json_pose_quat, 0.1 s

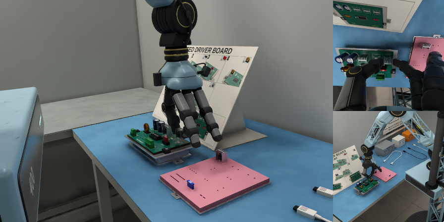R 487 340 856, 0 0 -100, 14 -99 0, 20, tips 0 -23 176, 30 111 168, 0 19 178, -30 110 168. Camera 210 -304 1098, 34 90 -27, 93 -37 -7
{"arm": {"position": [0.487, 0.340, 0.856], "rotation": [0.001, 0.998, 0.070, -0.002], "gripper": 0.020, "thumb": [0.000, -0.023, 0.176], "index": [0.030, 0.111, 0.168], "middle": [0.000, 0.019, 0.178], "ring": [-0.030, 0.110, 0.168]}}

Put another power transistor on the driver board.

{"arm": {"position": [0.486, 0.346, 0.854], "rotation": [-0.002, 0.998, 0.070, -0.002], "gripper": 0.005, "thumb": [0.000, -0.020, 0.175], "index": [0.030, 0.117, 0.164], "middle": [0.000, 0.015, 0.177]}}
